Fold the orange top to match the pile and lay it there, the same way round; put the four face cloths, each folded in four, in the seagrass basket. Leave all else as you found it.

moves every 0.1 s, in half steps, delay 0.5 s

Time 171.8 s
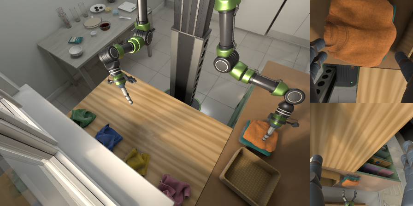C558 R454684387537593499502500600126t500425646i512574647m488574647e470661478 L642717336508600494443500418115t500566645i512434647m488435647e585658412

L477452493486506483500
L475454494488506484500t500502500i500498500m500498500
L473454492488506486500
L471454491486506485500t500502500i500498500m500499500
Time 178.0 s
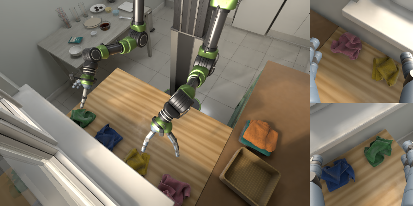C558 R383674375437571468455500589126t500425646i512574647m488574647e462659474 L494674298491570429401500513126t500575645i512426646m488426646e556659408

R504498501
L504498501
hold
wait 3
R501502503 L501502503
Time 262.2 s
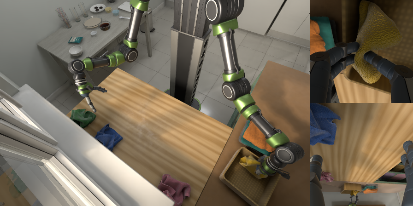C558 R399704386539591490524500597126t500424646i512574647m488574647e443679463 L622730291519596521435528429006t500511643i512489645m488487646e590667372

L481516481489500509500m500515494
L481516481489500509500
L480516483489500509500
L482518484489500509500
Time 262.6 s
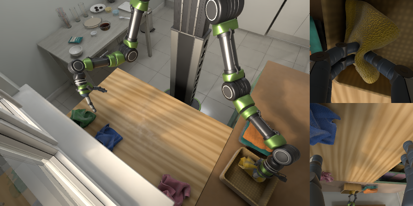C558 R399704386539591490524500597126t500424646i512574647m488574647e443679463 L618733287514598516434521428006t500511643i512489645m488487646e590666371

L482518484489498509500
L482520484489498509500
L482520484489500509500m500515494
L482522484489500509500
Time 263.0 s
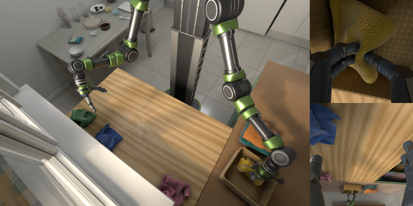C558 R399704386539591490524500597126t500424646i512574647m488574647e443679463 L615736283509599510433514427006t500511643i512489645m488487646e590665370

L482522484489500509500
L484520484491500510500
L485520487491500508500
L488516490492500506500
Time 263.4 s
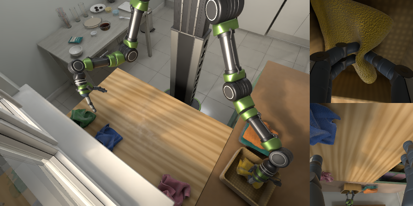C558 R399704386539591490524500597126t500424646i512574647m488574647e443679463 L612740280504600505433506426006t500511643i512489645m488487645e590665369

L492512493492500506500
L495506496
hold
hold
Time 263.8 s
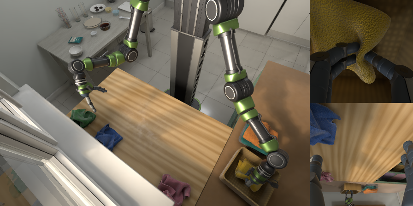C558 R399704386539591490524500597126t500424646i512574647m488574647e443679463 L608744277499600499433498426006t500512643i512489645m488488645e591663368

hold
L497496501500500500500
Lt500488495i500508497m500509496
L496496501t500500499i500498500m500499499
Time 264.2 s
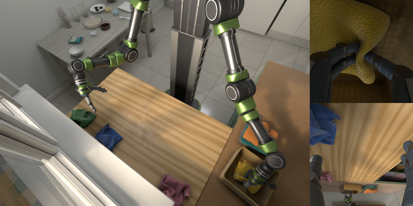C558 R399704386539591490524500597126t500424646i512574647m488574647e443679463 L607747275495600495433493427006t500512643i512490645m488488645e592661366

L496496501t500507502i500492502m500494501
L496494501500500500500t500512502i500487502m500489502
L497492501i500490502m500492502
L497490501t500512501i500489501m500490501
L497488501t500504500i500496500m500496500
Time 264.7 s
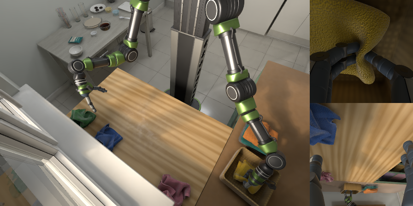C558 R399704386539591490524500597126t500424646i512574647m488574647e443679463 L607747274495600495432493427006t500512644i512490645m488488645e592660365

L497486501t500506500i500494500m500493500
L497484501t500502499i500497499m500497499
L496480499t500506500i500494500m500494500
L494478498t500503500i500497500m500497500
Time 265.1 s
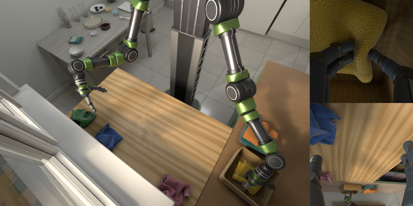C558 R399704386539591490524500597126t500424646i512574647m488574647e443679463 L606747274495600495432493427026t500522646i512479647m488479647e591660365

L493474496t500506500i500493500m500493500
L495470496t500503500i500496500m500496500
L494464498t500507500i500493500m500493500
L496460499t500503500i500497500m500497500
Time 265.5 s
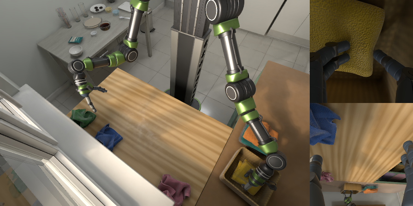C558 R399704386539591490524500597126t500424646i512574647m488574647e443679463 L606745274495600495433493427039t500529646i512473647m488473647e591661366

L497462501501500498500t500505500i500495500m500495500
L499468504
L500470506499500496500t500505500i500495500m500495500
L500466506498500493500
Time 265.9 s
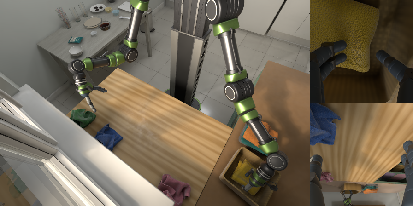C558 R399704386539591490524500597126t500424646i512574647m488574647e443679463 L605741273495600495432493427050t500534646i512467647m488467647e590662366

L500458508499500491500t500505500i500495500m500495500
L501452511499500491500
L501450511499500491500t500506500i500494500m500494500
L501448511499500489500t500504500i500496500m500496500
